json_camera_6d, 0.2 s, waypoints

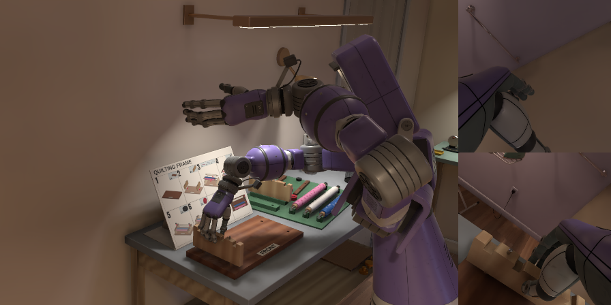R -35 256 1521, -4 95 31, -61 22 -76, 25, tips 15 27 125, 21 67 126, 4 67 126, -13 68 121. L -50 -122 1088, -76 -23 61, 64 -46 62, 96, tips 15 12 123, 21 -106 124, 4 -106 125, -13 -107 122. Base. Camera 805, 4 -95 -30
{"right": {"position": [-0.035, 0.256, 1.521], "rotation": [0.788, 0.220, -0.575, -0.614, 0.217, -0.759], "gripper": 0.025, "thumb": [0.015, 0.027, 0.125], "index": [0.021, 0.067, 0.126], "middle": [0.004, 0.067, 0.126], "ring": [-0.013, 0.068, 0.121]}, "left": {"position": [-0.050, -0.122, 1.088], "rotation": [-0.140, -0.860, -0.490, 0.637, -0.457, 0.621], "gripper": 0.096, "thumb": [0.015, 0.012, 0.123], "index": [0.021, -0.106, 0.124], "middle": [0.004, -0.106, 0.125], "ring": [-0.013, -0.107, 0.122]}, "base": [0.000, 0.000, 0.000]}

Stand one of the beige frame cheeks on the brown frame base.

{"right": {"position": [-0.037, 0.234, 1.512], "rotation": [0.783, 0.215, -0.583, -0.621, 0.221, -0.752], "gripper": 0.026, "thumb": [0.015, 0.026, 0.125], "index": [0.021, 0.068, 0.126], "middle": [0.004, 0.068, 0.126], "ring": [-0.013, 0.068, 0.121]}, "left": {"position": [-0.050, -0.122, 1.087], "rotation": [-0.140, -0.860, -0.490, 0.637, -0.457, 0.621], "gripper": 0.096, "thumb": [0.015, 0.012, 0.123], "index": [0.021, -0.106, 0.124], "middle": [0.004, -0.106, 0.125], "ring": [-0.013, -0.107, 0.122]}, "base": [0.000, 0.000, 0.000]}
